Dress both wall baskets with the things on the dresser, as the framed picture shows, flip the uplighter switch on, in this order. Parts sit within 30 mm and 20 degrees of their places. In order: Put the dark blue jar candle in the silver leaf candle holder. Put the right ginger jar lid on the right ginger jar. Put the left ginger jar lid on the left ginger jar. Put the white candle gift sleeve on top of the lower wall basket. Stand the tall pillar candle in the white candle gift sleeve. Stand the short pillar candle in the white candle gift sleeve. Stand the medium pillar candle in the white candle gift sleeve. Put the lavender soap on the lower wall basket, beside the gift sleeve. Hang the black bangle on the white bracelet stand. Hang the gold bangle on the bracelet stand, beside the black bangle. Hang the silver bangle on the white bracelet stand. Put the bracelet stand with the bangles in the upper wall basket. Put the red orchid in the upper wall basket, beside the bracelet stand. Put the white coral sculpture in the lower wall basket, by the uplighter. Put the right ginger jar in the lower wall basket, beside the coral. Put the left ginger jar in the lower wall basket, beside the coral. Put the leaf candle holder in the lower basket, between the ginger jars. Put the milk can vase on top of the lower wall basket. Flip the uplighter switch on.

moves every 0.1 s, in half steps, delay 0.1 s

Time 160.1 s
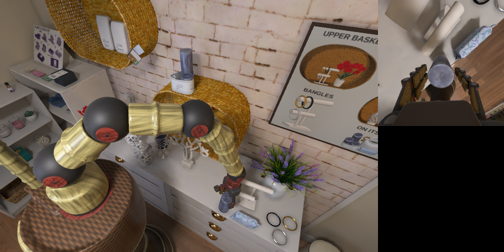C544 R553744355500600500531500405074e503582343

hold
hold
hold
R496496499500500500493
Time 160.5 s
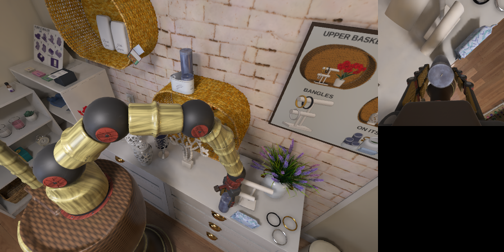C544 R553744355500600500531500405063e503582343

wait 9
R496496499500500500504
hold
hold
hold
hold
hold
hold
R496472499
R494446498
R495414503
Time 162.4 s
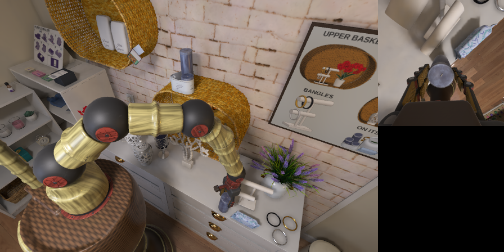C544 R553743355499600500531500405063e503581343

R484396506
R469388516500496500500
R452392524500492500500
R439402533500492500500
